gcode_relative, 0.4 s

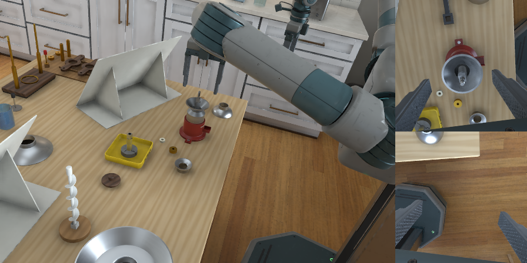R 418 -369 259, 0 0 -100, 0 -100 0, 128. L 625 -32 205, 0 0 -100, -98 -21 0, 102. Base. Camera 217 970 791, 29 -76 -59, -88 -45 14

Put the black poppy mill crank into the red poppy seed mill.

T1 G91 G1 X0.4 Y-0.4 Z-0.3
T2 G91 G1 X26.4 Y-64.3 Z-44.9 A0.1 B0.0 C0.0 S102.3
